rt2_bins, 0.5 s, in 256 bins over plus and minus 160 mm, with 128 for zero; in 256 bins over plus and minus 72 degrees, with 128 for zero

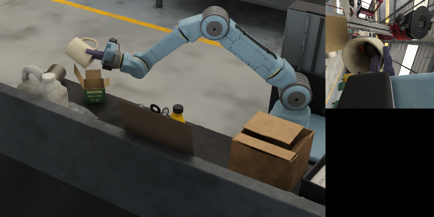R 425 -677 195, 56 -78 27, 27 49 83, 7. Camera 1820 463 1100, -73 -43 -54, -52 86 2

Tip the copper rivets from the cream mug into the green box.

0 127 132 124 121 127 128 255
